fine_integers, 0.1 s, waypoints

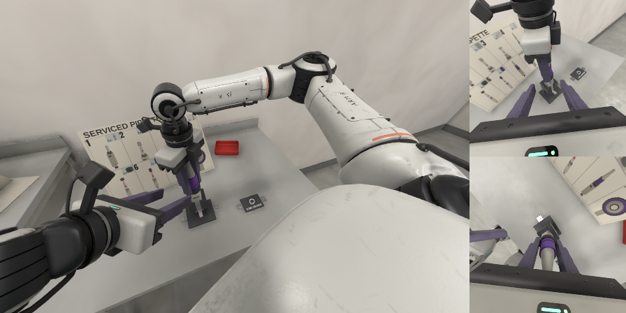R 444 -172 170, 0 0 -100, 43 -90 0, 41. L 399 -98 223, 40 -65 -64, -85 -52 0, 66. Base. Head -43 41. Camera 132 -58 552, 55 -52 -66, -68 -73 0
44420,-17188,17044,30632,6894,13,4097,39913,-9846,22344,22013,-12347,10238,6590,0,0,0,-7519,7156

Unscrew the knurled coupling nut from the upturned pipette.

44419,-17137,17020,28943,12168,27,5097,39905,-9822,22398,22035,-12312,10269,6590,-32,1,-6,-7496,7156
